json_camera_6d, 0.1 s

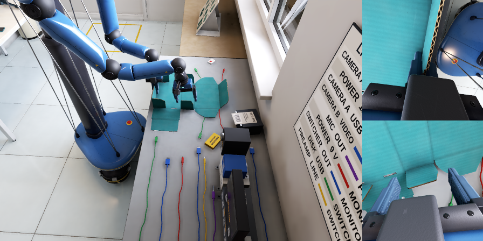R 29 -118 1296, 19 65 74, 98 -5 -20, 92. L -152 -176 1427, 4 80 60, -100 -1 8, 7. Base. Camera 1720, 1 -66 -75
{"right": {"position": [0.029, -0.118, 1.296], "rotation": [0.092, -0.760, 0.644, 0.977, -0.055, -0.204], "gripper": 0.092}, "left": {"position": [-0.152, -0.176, 1.427], "rotation": [-0.071, 0.597, -0.799, -0.997, -0.014, 0.079], "gripper": 0.007}, "base": [0.000, 0.000, 0.000]}

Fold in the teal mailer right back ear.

{"right": {"position": [0.024, -0.097, 1.314], "rotation": [0.051, -0.757, 0.652, 0.972, -0.112, -0.206], "gripper": 0.092}, "left": {"position": [-0.152, -0.172, 1.433], "rotation": [-0.077, 0.597, -0.798, -0.997, -0.031, 0.073], "gripper": 0.000}, "base": [0.000, 0.000, 0.000]}
